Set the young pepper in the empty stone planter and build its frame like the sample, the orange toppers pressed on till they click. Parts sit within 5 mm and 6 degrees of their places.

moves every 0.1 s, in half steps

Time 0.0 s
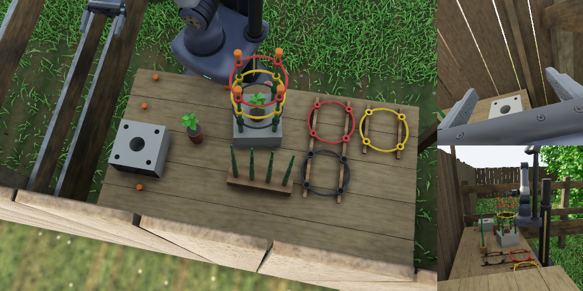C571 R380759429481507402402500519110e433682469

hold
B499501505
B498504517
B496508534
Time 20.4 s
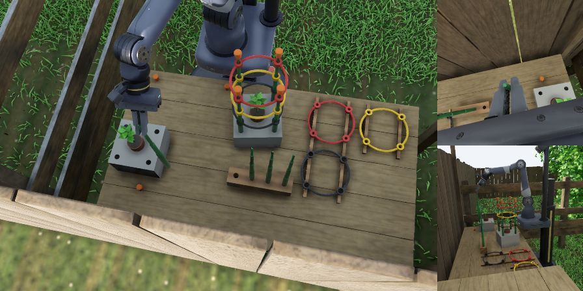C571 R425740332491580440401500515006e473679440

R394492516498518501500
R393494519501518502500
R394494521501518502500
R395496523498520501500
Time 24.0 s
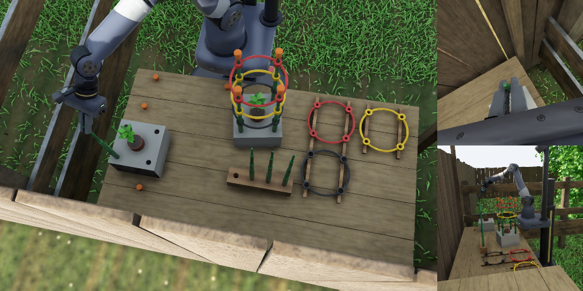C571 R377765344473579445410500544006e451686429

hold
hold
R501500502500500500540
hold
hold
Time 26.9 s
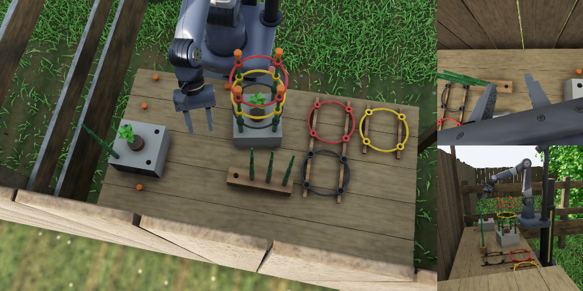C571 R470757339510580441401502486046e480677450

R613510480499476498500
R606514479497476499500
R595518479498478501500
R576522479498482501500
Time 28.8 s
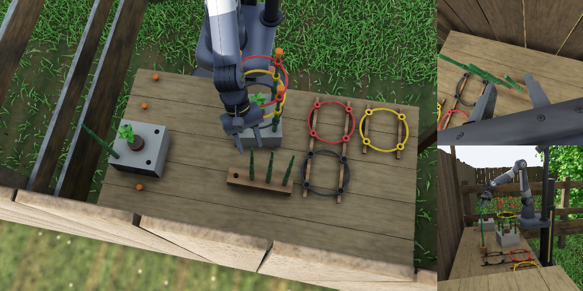C571 R503770328523580444407500463046e483679435

R510532478
R506516489
R501504497498500501500
hold
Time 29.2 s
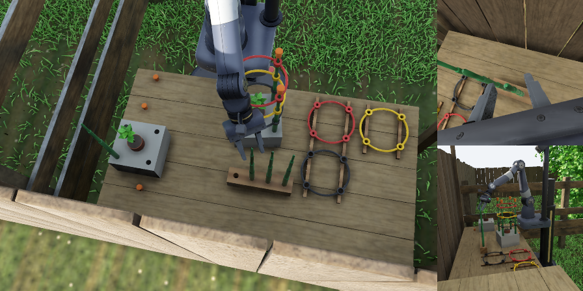C571 R504773325522580444407500463046e484681430

hold
R498500501500500500460
R498500501500500500460
R498498501500500500460
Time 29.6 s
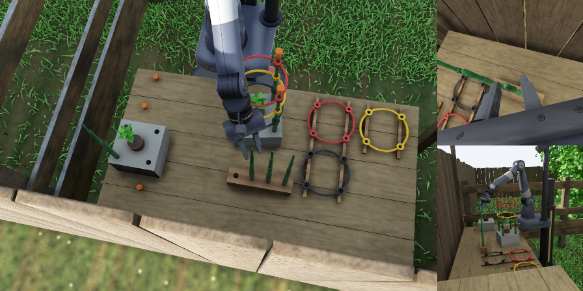C571 R504773325522580444407500463027e484681430

R499498503
hold
hold
hold
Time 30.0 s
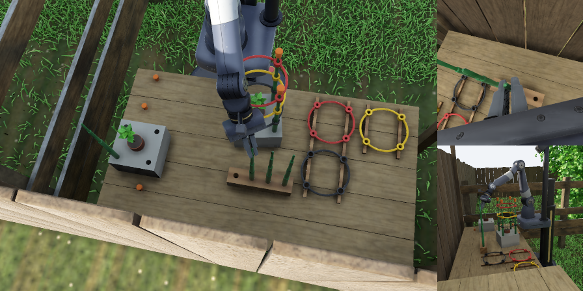C571 R504773325522580444407500463006e484681430

hold
R498494501
R498472501
R498444501
R498420501
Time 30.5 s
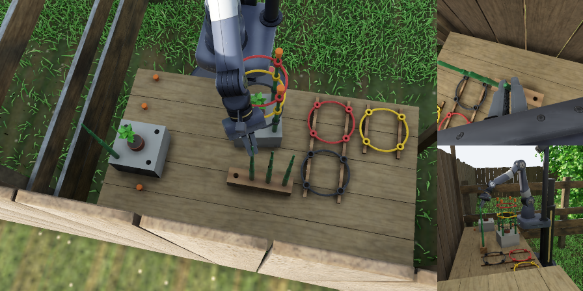C571 R504767325522580444407500463006e483680433

R494410502
R465416504500508500500
R433428506499516498500
R409448510499520498500
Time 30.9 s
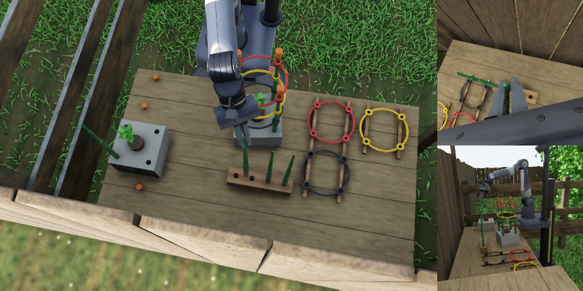C571 R499751326520580443406500466006e482678441

R394464512498522501500
R386474513500522500500
R386480513500522500500
R387484515500524500500
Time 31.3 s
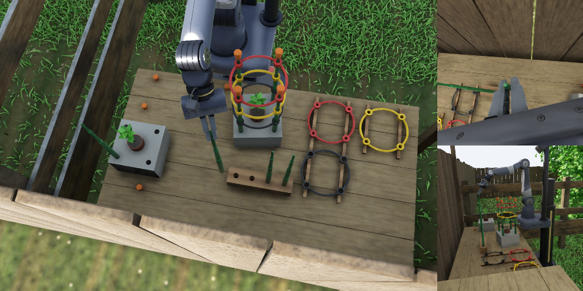C571 R473743328511580441401501483006e480678445

R385486516499524503500
R386488518499524503500
R384488518500524500500
R387490520500524500500
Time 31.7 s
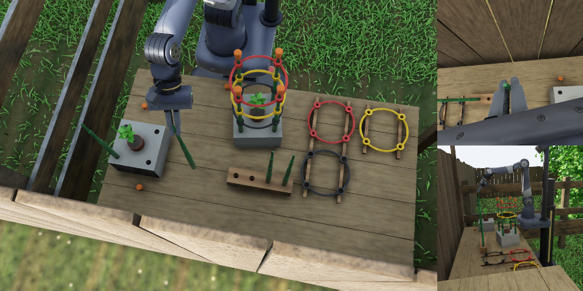C571 R448740331500580439400501501006e477678445

R387494520500522500500
R387496521500522500500
R386498522501524502500
R396506522501522502500
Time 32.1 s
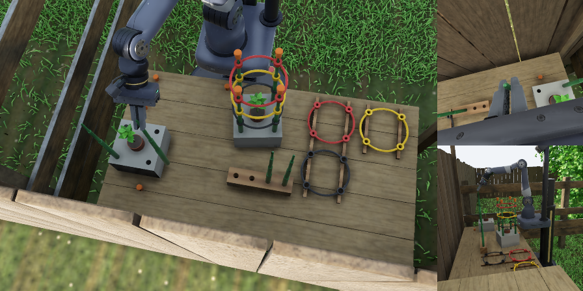C571 R424740336490580441402501518006e473678442

R406514518500520500500
R432522513500516500500
R454524509498512501500
R478518505
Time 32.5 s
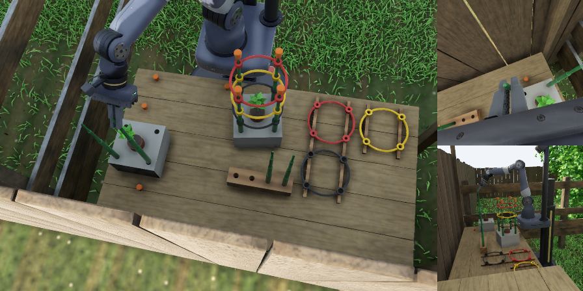C571 R408744338483580442404501530006e468680439

R494506502500502500500
hold
R501498502
hold
hold
